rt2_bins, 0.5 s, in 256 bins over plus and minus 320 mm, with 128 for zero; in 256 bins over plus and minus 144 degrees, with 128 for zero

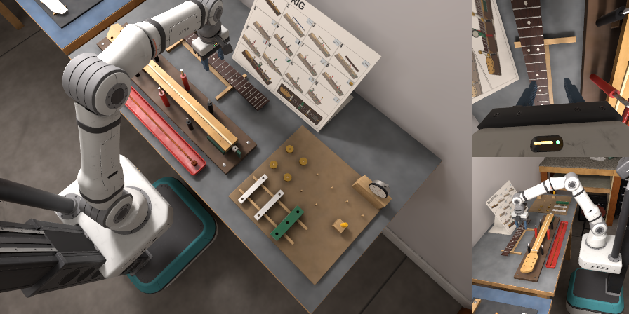R 608 133 73, -1 0 -100, -100 2 1, 55. Camera 251 -363 891, 20 23 -95, 72 -70 -2

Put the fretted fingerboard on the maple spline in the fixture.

0 139 130 116 128 128 128 106
